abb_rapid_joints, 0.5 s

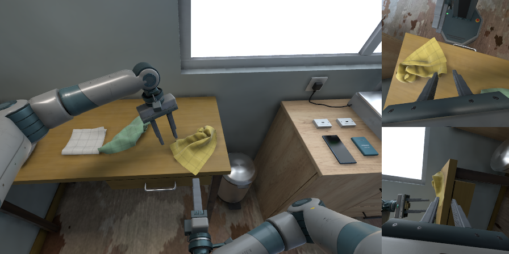R joints 29 20 -111 118 -61 -110 4, 413 -36 841, 99 0 -14, -14 0 -99, 40. L joints 71 26 -79 93 86 -88 -90, 582 62 912, -17 -18 -97, -43 90 -9, 47. Torso joints 765. Base. Head -3 49. Camera 133 -4 1487, 66 -3 -75, -5 -100 0
T_ROB_R: MoveAbsJ [29.3,19.6,-110.9,117.7,-60.7,-110.4,3.6], vmax, fine, tool0;
T_ROB_R: g_MoveTo 39.7;
T_ROB_L: MoveAbsJ [70.8,25.9,-78.6,92.6,86.1,-88.3,-90.2], vmax, fine, tool0;
T_ROB_L: g_MoveTo 46.8;
Set_torso [765.2];
Set_base [0.0,0.0,0.0];
Set_head [-2.9,48.7];

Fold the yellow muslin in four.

T_ROB_R: MoveAbsJ [29.3,19.7,-110.6,117.3,-60.5,-110.0,3.9], vmax, fine, tool0;
T_ROB_L: MoveAbsJ [71.6,24.1,-79.7,91.7,85.7,-89.9,-93.9], vmax, fine, tool0;
